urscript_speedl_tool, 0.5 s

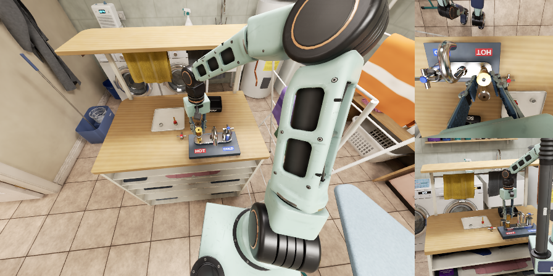R -43 519 445, 0 100 0, -94 0 -35, 34. Camera 646, 0 80 60, 100 0 0

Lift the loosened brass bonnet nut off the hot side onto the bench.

speedl(in_tool([0.001, 0.059, -0.050, -0.01, -0.01, 1.82]), a=5)
rq_move(255)
